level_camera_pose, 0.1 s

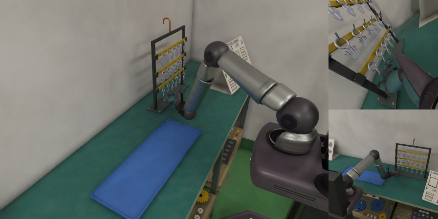R -14 641 1145, -87 17 46, 47 1 88, 8, tips 18 30 106, 19 63 108, 6 45 63, -10 42 56, -22 42 51. Base. Camera 1496, -1 54 84, 100 1 0
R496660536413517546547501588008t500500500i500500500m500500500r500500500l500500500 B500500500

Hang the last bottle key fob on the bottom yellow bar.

R497661536413517546547501588000t500506497i501493497
